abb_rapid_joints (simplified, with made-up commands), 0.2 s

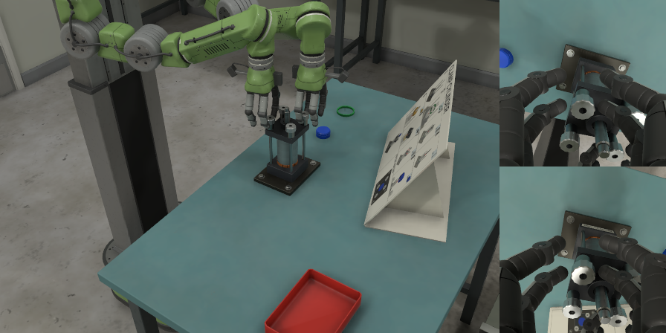R joints -20 -2 72 42 121 146 37, 519 -41 188, 0 0 -100, -25 97 0, 33, tips 18 -24 147, 18 24 147, -18 25 147, -18 -25 146. L joints -17 32 35 42 126 140 -112, 618 32 188, 0 0 -100, 25 -97 0, 33, tips 19 24 147, 18 -24 147, -18 -25 146, -18 25 146. Torso joints 825. Base. Camera 1219 -993 935, -49 62 -61, 81 59 -5
T_ROB_R: MoveAbsJ [-19.9,-1.6,71.7,42.1,121.3,145.9,36.9], v10, fine, tool0;
T_ROB_R: g_MoveTo 32.6;
T_ROB_R: Set_thumb [18.4,-24.3,146.6];
T_ROB_R: Set_index [18.4,24.3,146.9];
T_ROB_R: Set_middle [-18.4,25.1,146.7];
T_ROB_R: Set_ring [-18.4,-24.9,146.5];
T_ROB_L: MoveAbsJ [-17.1,32.4,34.5,42.0,126.3,139.7,-112.3], v10, fine, tool0;
T_ROB_L: g_MoveTo 32.7;
T_ROB_L: Set_thumb [18.5,24.3,146.7];
T_ROB_L: Set_index [18.4,-24.4,146.6];
T_ROB_L: Set_middle [-18.4,-25.2,146.3];
T_ROB_L: Set_ring [-18.4,25.2,146.3];
Set_torso [824.9];
Set_base [0.0,0.0,0.0];

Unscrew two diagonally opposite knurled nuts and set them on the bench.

T_ROB_R: MoveAbsJ [-20.8,1.1,65.8,47.2,117.4,150.6,60.0], v150, fine, tool0;
T_ROB_R: g_MoveTo 19.4;
T_ROB_R: Set_thumb [18.4,-18.3,146.6];
T_ROB_R: Set_index [18.4,18.3,146.9];
T_ROB_R: Set_middle [-18.4,19.1,146.7];
T_ROB_R: Set_ring [-18.4,-18.9,146.5];
T_ROB_L: MoveAbsJ [-17.9,32.4,37.5,37.3,128.6,136.7,-135.3], v100, fine, tool0;
T_ROB_L: g_MoveTo 12.5;
T_ROB_L: Set_thumb [18.5,13.3,146.7];
T_ROB_L: Set_index [18.4,-13.4,146.6];
T_ROB_L: Set_middle [-18.4,-14.2,146.3];
T_ROB_L: Set_ring [-18.4,14.2,146.3];
Set_base [0.0,-0.1,0.0];
